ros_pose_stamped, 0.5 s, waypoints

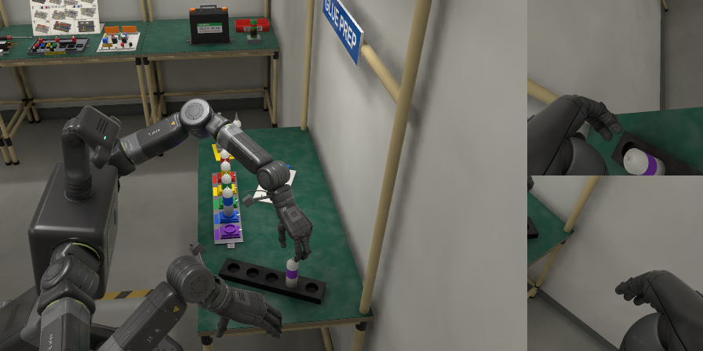R 450 -369 1021, 0 0 -100, 100 9 0, 96, tips 15 -12 123, 21 106 124, 4 106 125, -13 107 122, -28 104 102. L 598 -46 911, -1 0 -100, -53 85 1, 49, tips 15 -15 124, 23 -79 125, 6 -78 125, -10 -40 66, -21 -39 59. Base. Camera 418 -1005 1898, 8 80 -60, 99 -11 0
right_pose: {position: {x: 0.4498, y: -0.3692, z: 1.0205}, orientation: {x: -0.674, y: -0.739, z: 0.001, w: 0.000}}
right_gripper: {position: 0.0960}
right_thumb: {thumb_x: 0.0150, thumb_y: -0.0120, thumb_z: 0.1231}
right_index: {index_x: 0.0211, index_y: 0.1056, index_z: 0.1242}
right_middle: {middle_x: 0.0039, middle_y: 0.1063, middle_z: 0.1253}
right_ring: {ring_x: -0.0125, ring_y: 0.1067, ring_z: 0.1216}
right_little: {little_x: -0.0281, little_y: 0.1044, little_z: 0.1022}
left_pose: {position: {x: 0.5976, y: -0.0462, z: 0.9114}, orientation: {x: 0.277, y: -0.961, z: -0.002, w: 0.005}}
left_gripper: {position: 0.0485}
left_thumb: {thumb_x: 0.0154, thumb_y: -0.0150, thumb_z: 0.1245}
left_index: {index_x: 0.0234, index_y: -0.0787, index_z: 0.1253}
left_middle: {middle_x: 0.0057, middle_y: -0.0783, middle_z: 0.1248}
left_ring: {ring_x: -0.0097, ring_y: -0.0400, ring_z: 0.0659}
left_little: {little_x: -0.0212, little_y: -0.0390, little_z: 0.0594}
base: {forward: 0.0000, left: 0.0000, turn_left: 0.000}

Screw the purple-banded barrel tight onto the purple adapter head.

right_pose: {position: {x: 0.4506, y: -0.3685, z: 1.0222}, orientation: {x: -0.674, y: -0.739, z: 0.001, w: -0.001}}
left_pose: {position: {x: 0.6024, y: -0.0467, z: 0.8514}, orientation: {x: 0.306, y: -0.952, z: -0.001, w: 0.000}}
left_gripper: {position: 0.0494}
left_thumb: {thumb_x: 0.0153, thumb_y: -0.0151, thumb_z: 0.1245}
left_index: {index_x: 0.0233, index_y: -0.0789, index_z: 0.1253}
left_ring: {ring_x: -0.0098, ring_y: -0.0399, ring_z: 0.0657}
left_little: {little_x: -0.0210, little_y: -0.0389, little_z: 0.0595}
base: {forward: 0.0000, left: 0.0001, turn_left: 0.000}
